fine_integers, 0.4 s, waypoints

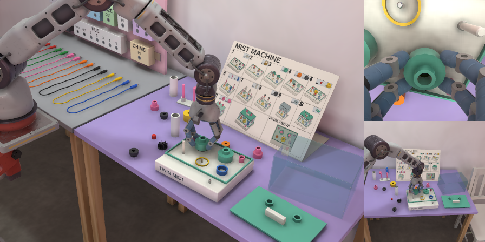R 663 -534 828, -1 0 -100, -37 93 0, 34, tips 19 -24 147, 18 26 147, -18 24 147, -18 -24 147. Base. Camera -265 -1258 1634, 64 56 -53, 67 -74 3
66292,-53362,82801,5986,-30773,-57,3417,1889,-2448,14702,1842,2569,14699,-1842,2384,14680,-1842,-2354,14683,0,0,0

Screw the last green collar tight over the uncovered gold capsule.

66317,-53341,82806,-785,-31346,-73,1663,1819,-788,14041,1842,43,13707,-1842,82,13776,-1842,73,13694,1,0,1
